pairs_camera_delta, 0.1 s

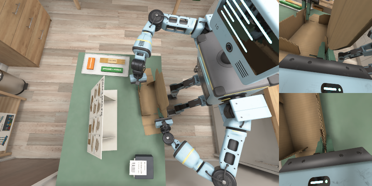R -9 -36 942, 0 66 75, -98 14 -12, 7. L 143 118 898, -18 -81 56, 98 -15 9, 7. Base. Camera 1770, 5 -28 -96

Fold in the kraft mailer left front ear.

R: position x=-2 y=-1 z=+0 rotation rx=-0.1 ry=-0.1 rz=+0.5 grip=-7 | L: position x=+1 y=+0 z=+0 rotation rx=+0.1 ry=+0.5 rz=+0.3 grip=-7 | base forward=+0 left=+0 turn_left=+0.0
